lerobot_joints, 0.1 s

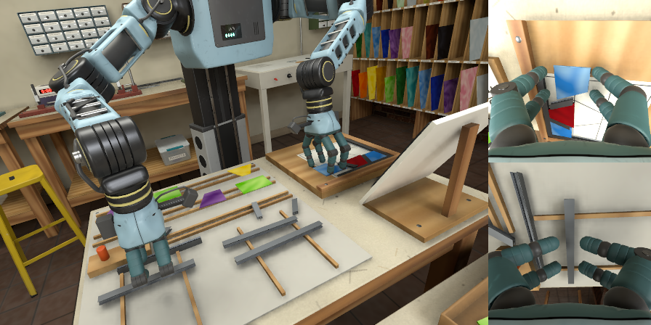R joints 22 59 -25 74 62 -83 15, 452 -499 881, 0 0 -100, 96 -28 0, 22, tips 19 -19 109, 19 19 109, -19 19 109, -19 -19 109. L joints 84 5 -116 84 -104 60 -108, 448 -40 889, 16 -4 -99, -95 25 -17, 58, tips 19 37 131, 19 -37 131, -19 -37 131, -19 38 131. Torso joints 797. Base. Camera 818 -554 1211, -74 52 -43, 62 77 -13
{"right_j1.pos": 22.1, "right_j2.pos": 58.8, "right_j3.pos": -24.7, "right_j4.pos": 74.1, "right_j5.pos": 61.9, "right_j6.pos": -83.0, "right_j7.pos": 14.8, "right_grip.pos": 19, "right_thumb_x.pos": 18.6, "right_thumb_y.pos": -18.9, "right_thumb_z.pos": 109.2, "right_index_x.pos": 18.6, "right_index_y.pos": 19.0, "right_index_z.pos": 108.7, "right_middle_x.pos": -18.6, "right_middle_y.pos": 19.1, "right_middle_z.pos": 108.7, "right_ring_x.pos": -18.6, "right_ring_y.pos": -18.9, "right_ring_z.pos": 108.8, "left_j1.pos": 84.3, "left_j2.pos": 4.8, "left_j3.pos": -116.0, "left_j4.pos": 84.3, "left_j5.pos": -104.0, "left_j6.pos": 60.0, "left_j7.pos": -107.8, "left_grip.pos": 52, "left_thumb_x.pos": 18.6, "left_thumb_y.pos": 36.8, "left_thumb_z.pos": 130.7, "left_index_x.pos": 18.6, "left_index_y.pos": -37.1, "left_index_z.pos": 130.9, "left_middle_x.pos": -18.6, "left_middle_y.pos": -37.2, "left_middle_z.pos": 131.1, "left_ring_x.pos": -18.6, "left_ring_y.pos": 38.2, "left_ring_z.pos": 130.8, "t1.pos": 796.6, "forward.pos": 0.0, "left.pos": 0.0, "turn_left.pos": 0.0}

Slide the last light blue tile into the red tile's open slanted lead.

{"right_j1.pos": 22.2, "right_j2.pos": 58.7, "right_j3.pos": -24.8, "right_j4.pos": 73.9, "right_j5.pos": 61.8, "right_j6.pos": -83.0, "right_j7.pos": 14.7, "right_grip.pos": 20, "right_thumb_x.pos": 18.6, "right_thumb_y.pos": -18.8, "right_thumb_z.pos": 109.3, "right_index_x.pos": 18.6, "right_index_y.pos": 19.3, "right_index_z.pos": 108.8, "right_middle_x.pos": -18.6, "right_middle_y.pos": 19.0, "right_middle_z.pos": 108.8, "right_ring_x.pos": -18.6, "right_ring_y.pos": -19.2, "right_ring_z.pos": 108.9, "left_j1.pos": 84.0, "left_j2.pos": 4.1, "left_j3.pos": -115.7, "left_j4.pos": 80.8, "left_j5.pos": -104.0, "left_j6.pos": 59.1, "left_j7.pos": -110.1, "left_grip.pos": 52, "left_thumb_x.pos": 18.6, "left_thumb_y.pos": 36.7, "left_thumb_z.pos": 130.8, "left_index_x.pos": 18.6, "left_index_y.pos": -37.6, "left_index_z.pos": 130.9, "left_middle_x.pos": -18.6, "left_middle_y.pos": -37.1, "left_middle_z.pos": 131.2, "left_ring_x.pos": -18.6, "left_ring_y.pos": 37.5, "left_ring_z.pos": 131.0, "t1.pos": 796.5, "forward.pos": 0.0, "left.pos": 0.0, "turn_left.pos": 0.0}
